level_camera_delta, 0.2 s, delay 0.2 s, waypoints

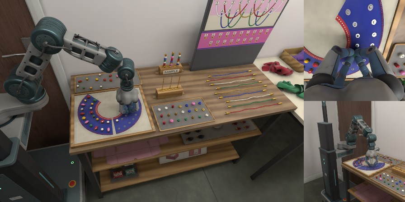R -69 752 612, 1 100 0, 86 -1 -51, 8, tips 0 -13 157, 13 0 156, 0 13 156, -13 0 157. Base. Camera 787, 5 74 67, 100 -7 0

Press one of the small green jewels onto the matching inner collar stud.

R499487501500501501505t500496500i503500500m500503500r496500500 B500500500
